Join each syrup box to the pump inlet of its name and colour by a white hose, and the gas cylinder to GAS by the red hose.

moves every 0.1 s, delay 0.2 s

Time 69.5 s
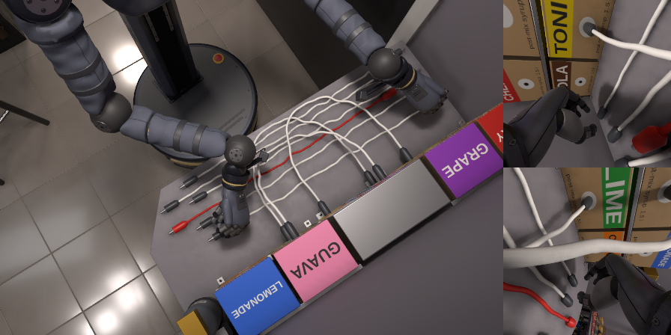C578 R479765267441571461551495414014t515526624i515567625m506544574r490540566l479539560e418731330 L618766353562570535447505585015t515474624i515432626m507457574r490459566l478461559e528729421

R504511495 L501511495
R504513495 L502514495
R503515496499499499500 L501515496
R502514498 L500514498e504498499
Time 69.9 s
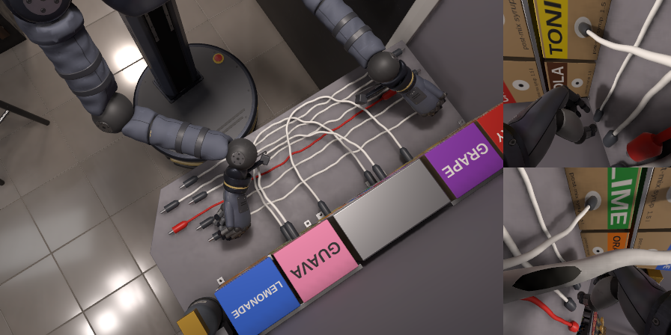C578 R481769265441570461551495414014t515526624i515567625m506544574r490540566l479539560e420730330 L619770352562571534447505585015t515474624i515432626m507457574r490459566l478461559e528728418

R500511500 L500510499e506497503
R500507501 L501506501e505498503
R500504501 L500504501t501500500
Rt503499500 Lt503500501
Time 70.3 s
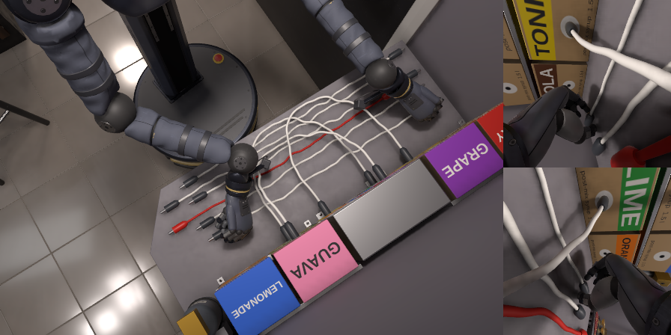C578 R481774264442571460552494415014t513527624i515567625m506544574r490540566l479539560e421731331 L619775351562571534447505585015t513474624i515432626m507457574r490459566l478461559e530727418

Rt504499501
Lt504501501
Rt503504501i500496500 Lt503495500i500506499
Rt503505500
Rt503506500i500496500 Lt502494500i500506500
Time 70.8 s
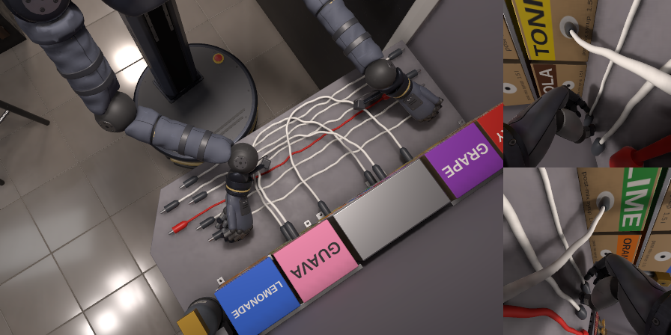C578 R482775265442571460552494415013t512527624i515567625m506544574r490540566l479539560e421731331 L619775351562570534447505585013t512473624i515433626m507457574r490459566l478461559e530727418

Rt503506500i500495500 Lt503494500i501504500
Rt503506500 Li501504500
Rt503506500i500495500 Lt503499500
Rt503504499i500497499 L500503500t503491497i501509497m500500499r500500499
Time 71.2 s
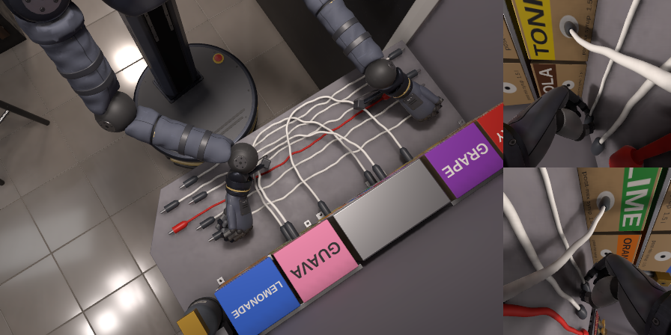C578 R481775265442571460552494415006t512532625i515562626m506544574r490540566l479539560e421731331 L619775351562570534447505585006t512468625i516438626m507457574r490459566l478461559e530727418

Rt504513496i502488496m500500499r500500498l500500498 Lt504482494i503517494m500500497r500500497l501500498
Rt505522492i504479492m500500497r500500497 Lt505473489i504525489
Rt505526489i505474489l500500497 Lt505475490m500500497r500500497l501499497
R499498502t505525490m500500497r500500497 L498499501m500500497r500500497
